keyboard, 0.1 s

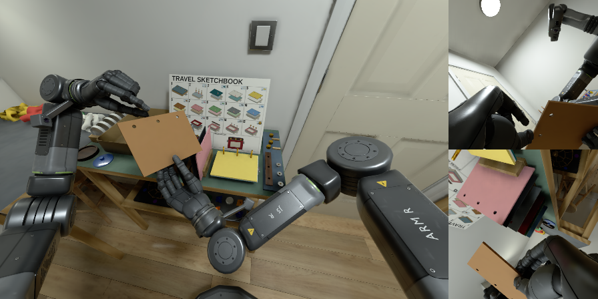R -123 271 252, -41 -71 57, -56 69 46, 0, tips 16 40 124, 22 54 126, 4 53 124, -13 50 122, -28 51 109. L -193 169 321, 85 52 -7, -48 83 29, 0, tips 15 -36 124, 16 -58 126, 7 -43 70, -10 -40 62, -22 -40 56. Base. Head 4 33. Camera 1260, -1 68 73, 100 1 0

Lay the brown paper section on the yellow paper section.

R> d4 k2 e3 l1 L> a3 r5 w3 middle 0 1 1 ring 0 0 1
